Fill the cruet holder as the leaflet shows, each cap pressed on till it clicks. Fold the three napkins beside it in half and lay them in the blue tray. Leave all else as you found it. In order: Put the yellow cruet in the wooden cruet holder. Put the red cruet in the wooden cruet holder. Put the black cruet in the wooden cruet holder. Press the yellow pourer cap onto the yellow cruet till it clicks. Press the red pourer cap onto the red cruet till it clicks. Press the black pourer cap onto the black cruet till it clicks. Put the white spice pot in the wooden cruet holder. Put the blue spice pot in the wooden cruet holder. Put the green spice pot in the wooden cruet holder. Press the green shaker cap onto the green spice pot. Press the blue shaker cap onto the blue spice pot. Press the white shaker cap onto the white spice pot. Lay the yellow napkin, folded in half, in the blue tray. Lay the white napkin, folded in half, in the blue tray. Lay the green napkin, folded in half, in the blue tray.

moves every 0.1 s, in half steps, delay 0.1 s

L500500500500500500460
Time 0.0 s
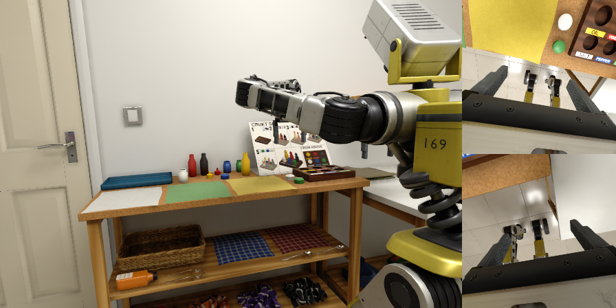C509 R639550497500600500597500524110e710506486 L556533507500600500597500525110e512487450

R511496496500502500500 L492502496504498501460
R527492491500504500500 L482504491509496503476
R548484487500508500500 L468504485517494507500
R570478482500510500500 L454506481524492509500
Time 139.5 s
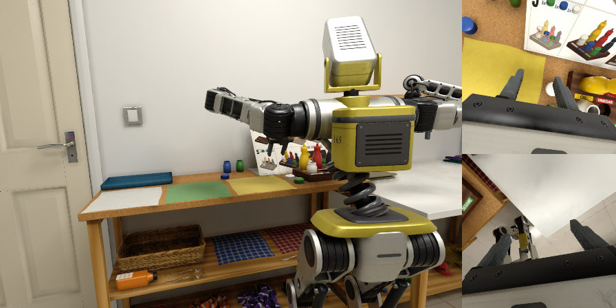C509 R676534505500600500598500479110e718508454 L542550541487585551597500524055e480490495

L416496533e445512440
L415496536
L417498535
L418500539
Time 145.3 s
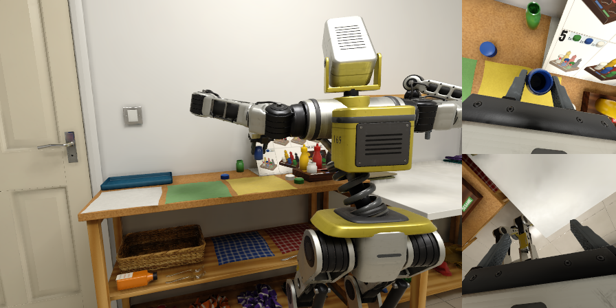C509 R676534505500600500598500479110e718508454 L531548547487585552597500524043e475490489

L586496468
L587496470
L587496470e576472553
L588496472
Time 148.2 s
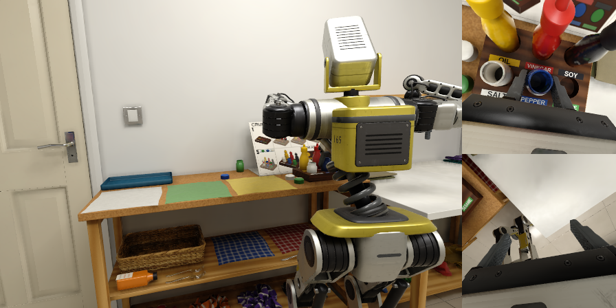C509 R676534505500600500598500479110e718508454 L604565542487585551597500524043e543495518

L500512500
L500512500
L500510500
L499508498
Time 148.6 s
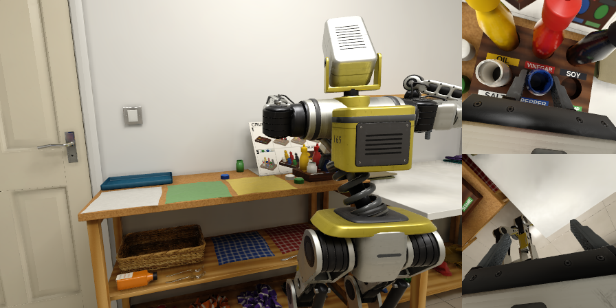C509 R676534505500600500598500479110e718508454 L604568542487585551597500524043e543496519

L499506498
L500506500
hold
L500500500
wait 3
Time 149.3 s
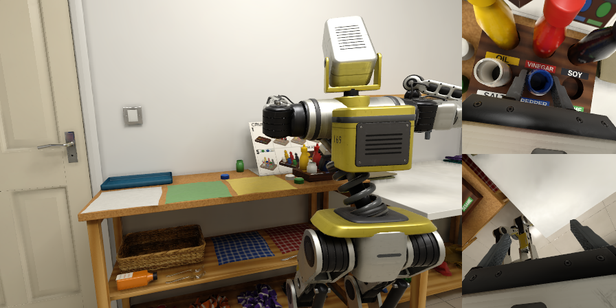C509 R676534505500600500598500479110e718508454 L604568542487585551597500524043e543496519

hold
hold
L500500500500500500512
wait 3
L501482497
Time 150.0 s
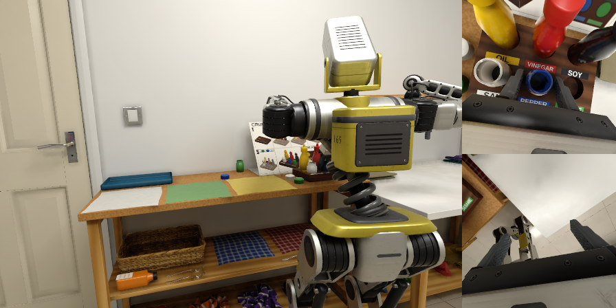C509 R676534505500600500598500479110e718508454 L604568541487585551597500524055e543496519

L504460492
L502434487
L496422482
L470434484
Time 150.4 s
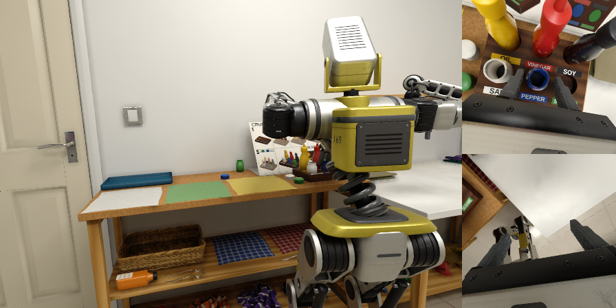C509 R676534505500600500598500479110e718507454 L604558539487585551597500524055e542490517

L439456486500502500500
L419474490500504500500
L411486491503504501500
L409492491
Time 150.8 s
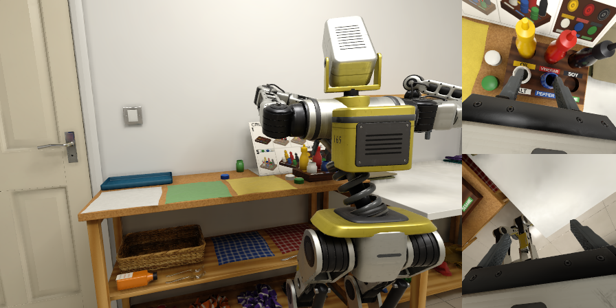C509 R676534505500600500598500479110e718508454 L591549537489585552598499522055e526484516

L409492491501502502500
L408492494
L409492498500504500500
L409494504500504500500
